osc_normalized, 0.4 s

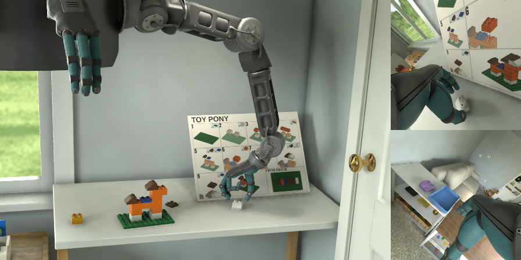R 632 -72 1355, 0 0 -100, 100 0 0, 96, tips 15 -12 123, 21 106 124, 4 106 125, -13 107 122. L -14 590 822, -1 0 -100, 64 77 0, 48, tips 15 -15 124, 24 -78 125, 6 -78 125, -10 -40 66. Base. Camera 1579 -300 1535, -88 40 -26, 41 91 3

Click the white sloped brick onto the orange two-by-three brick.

[0.000, 0.000, 0.000, 0.000, 0.000, 0.000, -1.00, 0.000, 0.000, 0.000, 0.000, 0.000, 0.000, 0.000, 0.000, 0.000, 0.000, 0.000, 0.000, 0.009, -0.006, -0.133, 0.000, 0.000, 0.000, 0.27, 0.001, -0.030, 0.000, 0.000, 0.046, 0.000, 0.000, 0.046, 0.000, 0.000, 0.000, 0.000, 0.000, 0.000, 0.000]
